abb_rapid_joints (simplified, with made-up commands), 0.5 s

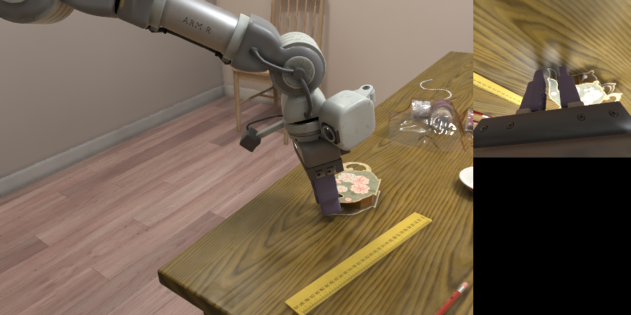R joints 28 81 -10 37 13 50 -8, 654 -372 26, 18 -10 -98, 47 88 0, 23. Torso joints 71. Camera 261 -762 391, 46 76 -46, 83 -55 -8
MoveAbsJ [27.9,81.3,-10.1,37.1,13.1,50.1,-7.7], v10, fine, tool0;
g_MoveTo 23.4;
Set_torso [71.4];

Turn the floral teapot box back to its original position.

MoveAbsJ [27.7,78.4,-10.1,40.4,13.0,49.8,-8.0], v30, fine, tool0;
